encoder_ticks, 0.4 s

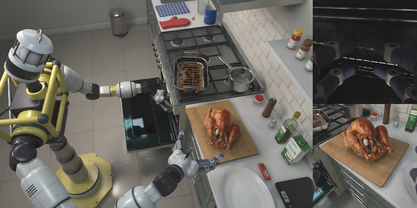R joints 63 50 -35 86 -86 58 -113, 949 -381 1150, 63 67 -39, 72 -70 -4, 202, tips 30 -117 234, 29 117 234, -29 116 235, -29 -117 235. L joints 20 17 -4 70 -147 44 81, 934 464 479, 72 -18 -67, 8 98 -17, 35, tips 31 28 233, 29 -32 235, -29 -32 235, -29 32 235. Torso joints 569. Camera 694 -1031 2351, 3 63 -77, 100 -9 -3
2760,2612,1652,3030,1075,2713,766,202,30,-117,234,29,117,234,-29,116,235,-29,-117,235,2276,2237,2001,2850,380,2554,2969,35,31,28,233,29,-32,235,-29,-32,235,-29,32,235,569

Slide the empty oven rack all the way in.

2760,2610,1652,3029,1076,2714,764,202,30,-117,235,29,117,235,-29,116,235,-29,-116,234,2217,2252,2013,2923,401,2549,2960,50,27,44,238,29,-33,235,-29,-32,235,-29,33,235,569
